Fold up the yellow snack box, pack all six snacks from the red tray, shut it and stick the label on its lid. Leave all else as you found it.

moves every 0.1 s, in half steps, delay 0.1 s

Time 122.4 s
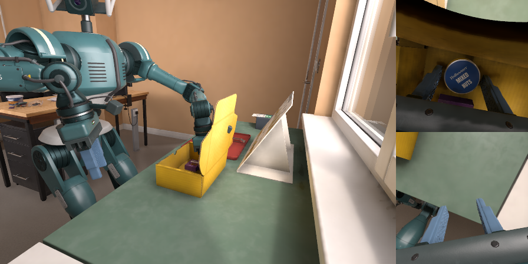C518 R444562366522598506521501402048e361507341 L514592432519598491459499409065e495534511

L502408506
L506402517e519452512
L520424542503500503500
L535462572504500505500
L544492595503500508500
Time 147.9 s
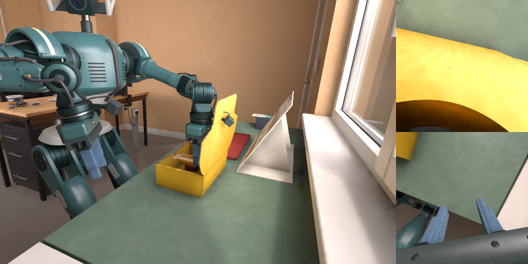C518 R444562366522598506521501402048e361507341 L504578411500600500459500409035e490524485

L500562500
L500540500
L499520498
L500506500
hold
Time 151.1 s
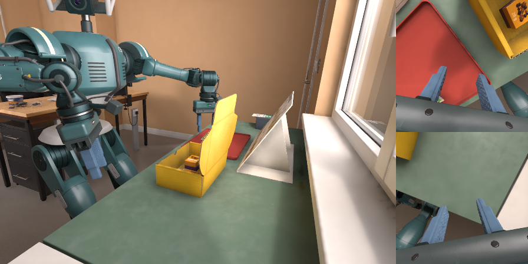C518 R444562366522597506521501402048e361507341 L511570479500600500403500474051e494519552

L510502603500540500500
L511502605502540499500
L513500604502538499500
L513500604502540499500
L510502596501538502500
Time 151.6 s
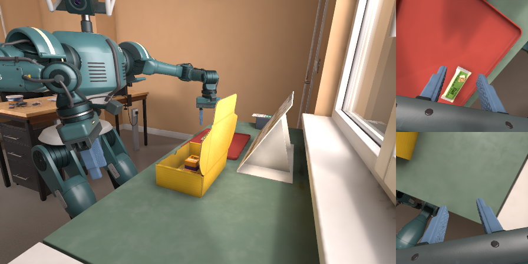C518 R444562366522597506521501402048e361507341 L514570506500600500400500509051e481514573

L508502585501532502500
L506500562502522499500
L502500529
L502500506500504500500
hold
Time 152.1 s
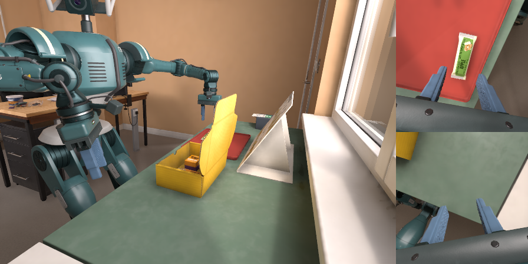C518 R444562366522597506521501402048e361507341 L515571524500600500405500533051e471508584

hold
hold
L497532499500498500500
L497564499
L498584501500496500500
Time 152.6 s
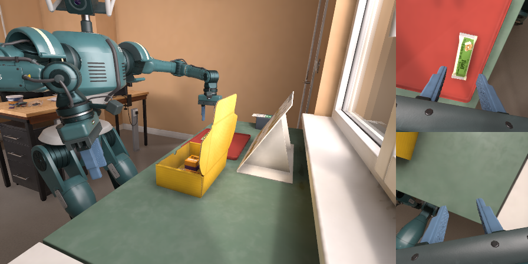C518 R444562366522597506521501402048e361507341 L516571524500600500406500533051e471509583

L500582500
L497572499
L500556500
L500532500
hold
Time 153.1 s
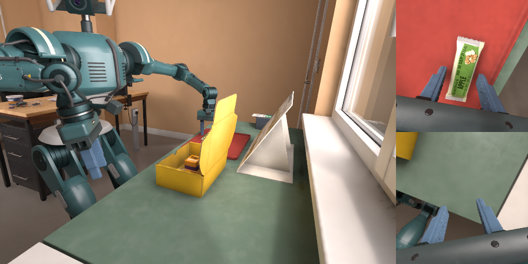C518 R444562366522597506521501402048e361507341 L515592524500600500405500531051e473514581

hold
hold
L500500500
L500500500500500500477
hold
hold
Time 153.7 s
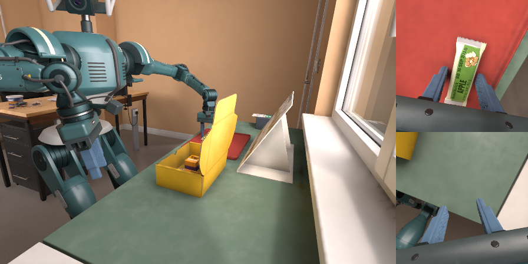C518 R444562366522598506521501402048e361507341 L515593524500600500405500531043e473515581

hold
hold
hold
L500500500500500500492
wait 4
L500470500
L500440500
L499412498500498500500
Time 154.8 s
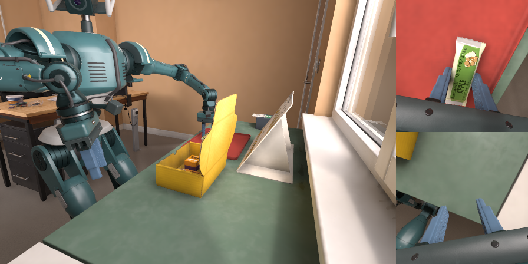C518 R445562366521598506521501402048e361507341 L515591524500600500405500531035e472514581

L498404490500496500500
L495416463500486500500e516486490
L488444432501474502500e539498468
L484474410501466502500e553514453
L483492402500464500500
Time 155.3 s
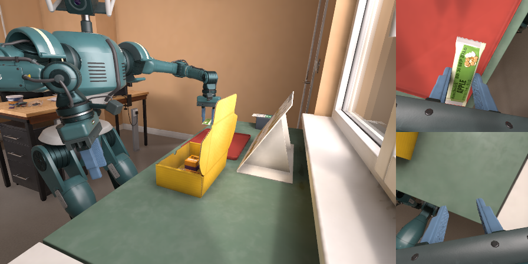C518 R444562366522598505521501402048e361507341 L514571517500600500402500521035e475510580

L483500402500462500500
L483500402498462501500
L484500399498462501500
L485502401498462501500
L484502399500462500500
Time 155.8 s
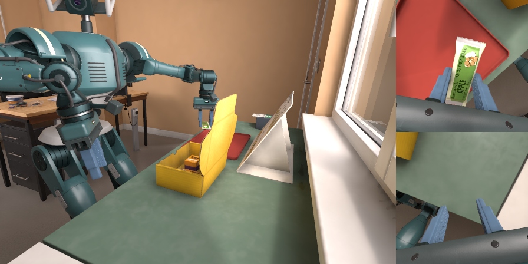C518 R444562366521598505521501402048e361507341 L510570491500600500401500488035e489517563

L483500402500462500500
L483500402500462500500
L482500400498460501500
L483500402498462501500e519510408
L484500399497462499500e514506405
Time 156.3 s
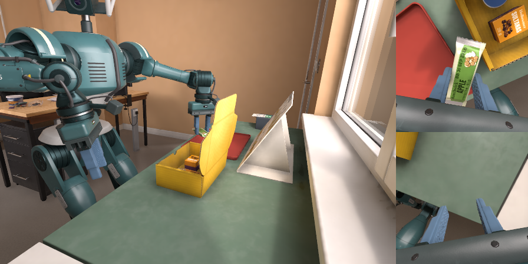C518 R444562366521598505521501402048e361507341 L505570465499600500411500455035e498522539

L485500401499462498500e507506404
L483500402500462500500e501506404
L483500402498462501500e496504401
L482502400498462501500e489502402
L483502402500462500500
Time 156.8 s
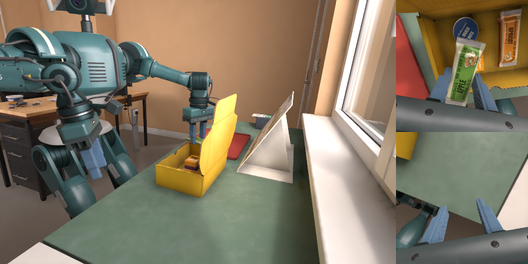C518 R444562366521598505521501402048e361507341 L502570442500600500429500430035e499524514

L484500404500462500500
L485500414497468499500
L489500429497474499500
L494500460497484499500
L499498485
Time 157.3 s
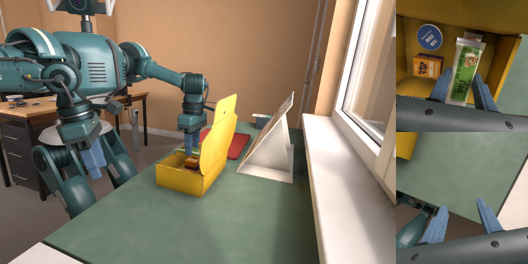C518 R444562366521598505521501402048e361507341 L497571416500600500456500410035e493523491

hold
hold
L500526500
L500550500
L500564500
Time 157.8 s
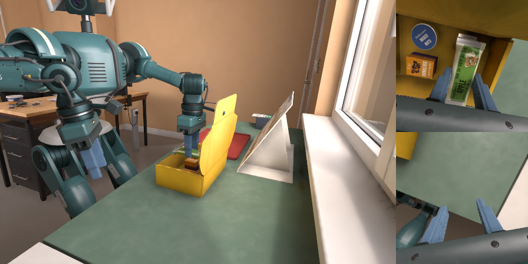C518 R444562366522597506521501402048e361507341 L497572414500600499459499409035e493524489

L500560500500500500500
L500548500
L500532500
L500514500
hold
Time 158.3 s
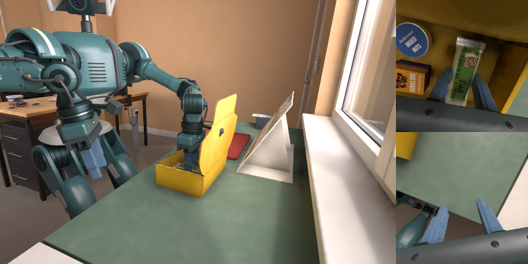C518 R444562366521598506521501402048e361507341 L497586415500600500459500409035e490530489

L500502500
hold
R500500500500500500496 L500502500500500500514
L500502500500500500510
hold
hold
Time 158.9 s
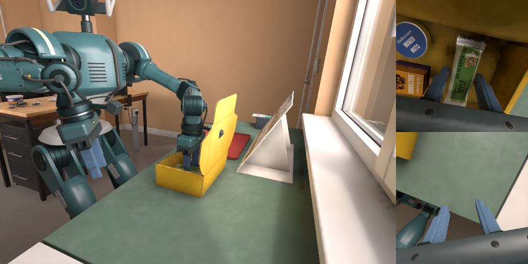C518 R444562366522598506521501402044e361507341 L497586415500600500459500409045e490530489

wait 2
L500496500
L500486500
L498470501e509480501
L495440504
R504498500502498499500 L494414513498504501500
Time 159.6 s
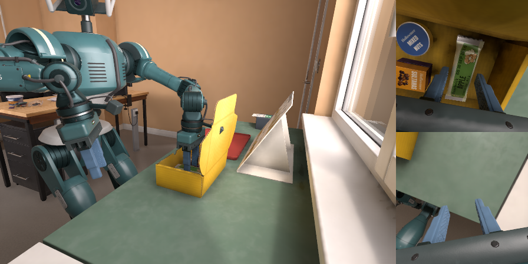C518 R444562366522598506521501402044e361507341 L497582415500600500459500409045e491529489

R522488501505490496500 L502412535493514498500
R545478500510480492500 L517428558488524496500
R562470501513472489500 L527446573483530495500
R567466503515468488500 L530456576482534496500
R569462502514468486500 L531464578483536495500
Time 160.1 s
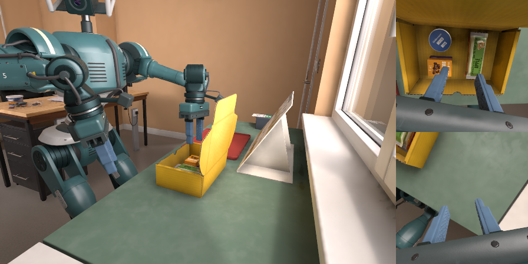C518 R454557366525595516536507407044e366509340 L500563427502599489443492418045e498523503

R569462502514468486500e556506496 L531464578483536495500
R569464502514468486500e557506498 L531464578482534496500
R569466502514466486500e562506501 L529464579482534496500
R572470503514466486500 L528464577483534495500
R572474503514468486500 L528464577483534495500
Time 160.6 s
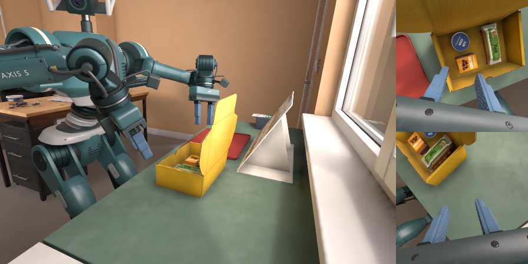C518 R472548366528589537563512423044e381511339 L508553447500596473420483442045e500521531

R573482507516468486500 L530464574482534496500
R574492509516468486500 L530468570482534496500
R577500512514468486500 L535474553483534495500
R577506512514470486500 L538484535483536495500
R571508512512472487500 L542494515482536496500e494500513
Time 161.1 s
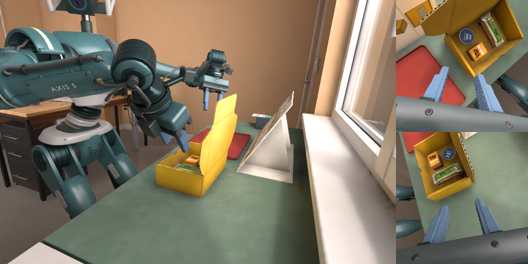C518 R491545368525579556584512447044e402515344 L516545464493591458406480472045e494520552

R559508510509478490500 L546500498482534496500e502502495
R534504507504488494500 L547504489481534494500
R511502502501496497500 L548506486481536494500
L546508487483534494500
R499502498 L548508485483534494500
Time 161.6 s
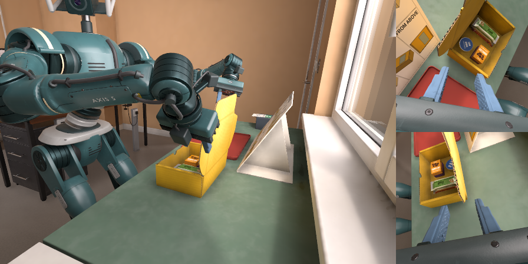C518 R501546370521574564591510459044e418516351 L528545463481583447402482507045e494521551

L548508485481534494500
L546506487482534496500
L543506489483530495500
L534504489487524494500
L519504495492514496500
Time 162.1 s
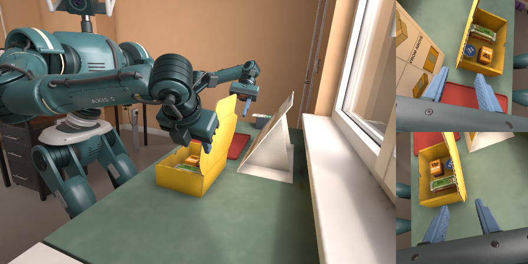C518 R501546370521574564591510459044e417517351 L540547460468575442408489537045e498522537

hold
hold
L500500500
R501502502500500500490 L499504498500500500489
R506516515 L491516488
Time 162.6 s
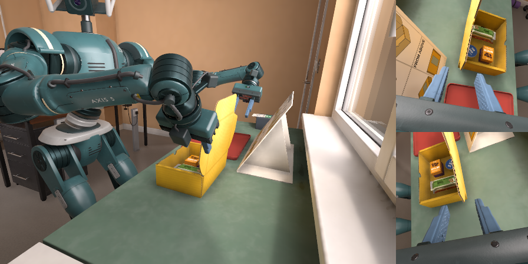C518 R501546370521574564591510459044e417517351 L541548460466574442409491541045e499521534

R509530529499500498500 L483532478499500498500
R511538534 L481538471
R510538533 L483538470
R510536533 L483534470
R509532529e507510506 L487532475
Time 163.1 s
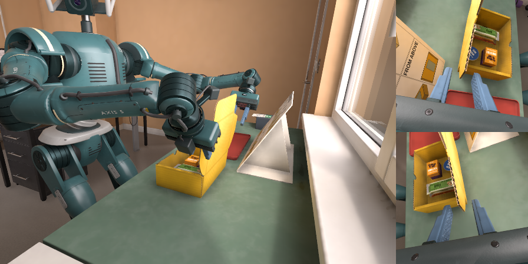C518 R504554377521574563591509459034e418520352 L537556454467574441409491541034e498526533

R506518517 L493520486
hold
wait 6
R500500500500500500466 L500500500500500500466
hold
hold
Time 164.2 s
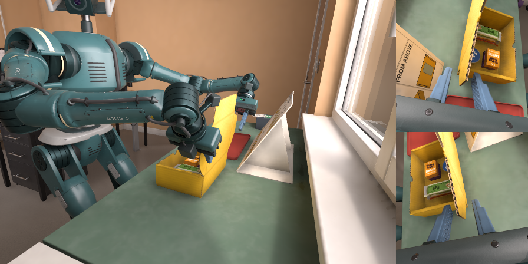C518 R505557380522574563591509459033e418522353 L536559451467574441409491541033e498528531

hold
hold
hold
hold
hold
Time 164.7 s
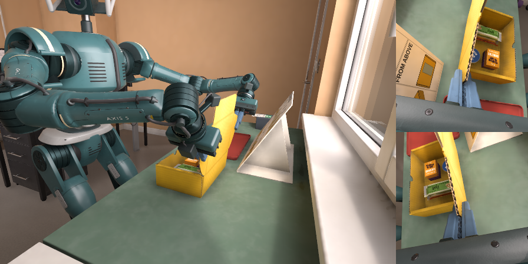C518 R505557380522574563591508459003e418522353 L536559451466574441409491541003e498528531

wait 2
R494500502500512500500 L494500502501488497500
R491500505497526499500 L491498503500474496500
R486500507497536499500 L485498506500466496500
R486500509497538499500 L484498504500462496500e482504562
R486500509498538501500 L484498504500460496500
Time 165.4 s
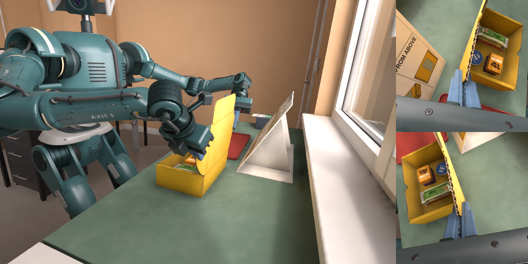C518 R503557381534575556582506442002e411523349 L534559452479575437403493523002e495530539

R487500511497540499500 L484498502500460496500
R487500511497540499500 L484498502499462496500
R488500513497540499500 L483498500499460496500
R488500513498540501500e475488490 L483498500499460498500
R490502514500540500500e482486492 L484500497499460498500
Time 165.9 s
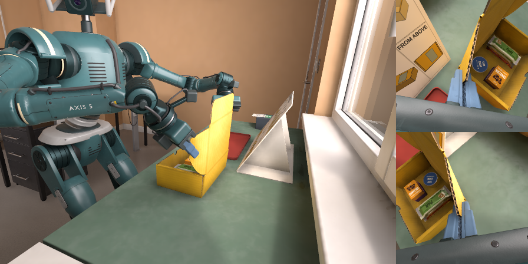C518 R500557384554575538556502417002e399522344 L529559452506575435401497487002e491530552

R490502514500540500500 L484500497499460496500
R492502514497540499500 L486500497499460496500
R492502514500540500500 L485500495499460496500
R494504513500540500500 L485500495499460496500
R495504515500540500500 L487500494497460497500
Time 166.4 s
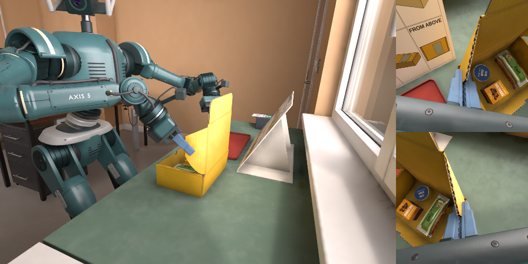C518 R498557388565574516523500403002e396521343 L525559451531575441412500453002e489531555

R497502514499540498500 L489500493497460497500
R497502514499540498500 L489500493497460497500
R497502514501540497500 L489500493497460497500
R499504513501540497500 L488502492497458497500
R499504513500540496500 L490502491496458495500
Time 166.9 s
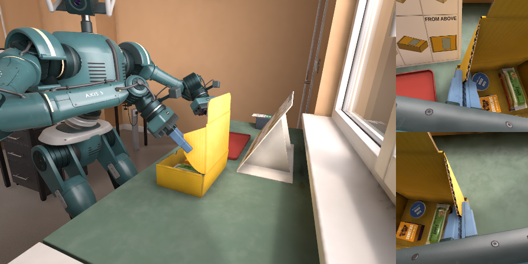C518 R497557392569572491488499401002e403526346 L521559449552572455434501425002e489537548

R499504513500540494500 L490504491493460494500
R497506514499540492500 L489504493493462492500
R497508514499538485500 L487506494490462489500
R494510513498534482500 L486508497488466485500e489526464
R489516510495526474500 L485514501485474478500e485526482
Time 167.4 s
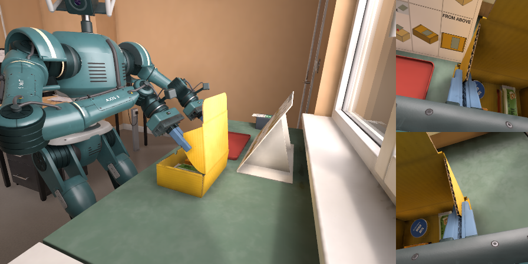C518 R496559396568565466455500410002e414534355 L518560447570565471463499407003e488545534

R486520507491518469500e497530516 L485518506483482470500e478528504
R482522504488506466500e481526505 L486520509483494466500
R481524501484498468500e470524498 L488522513485502465500
R482526498481494466500e467524497 L488524513487506464500
R482526498481494466500e470522498 L490524512489506464500
